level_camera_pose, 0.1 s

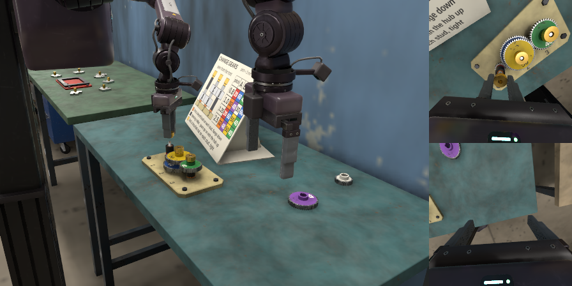R 94 272 607, 0 100 0, 38 0 -93, 110. L -131 394 1053, 0 100 0, -25 0 -97, 26. Base. Camera 1362, 0 38 93, 100 0 0
R523568402500600500538500407110 L467598513500600500475500403026 B500500500

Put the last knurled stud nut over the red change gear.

L467599513500600500477500403000
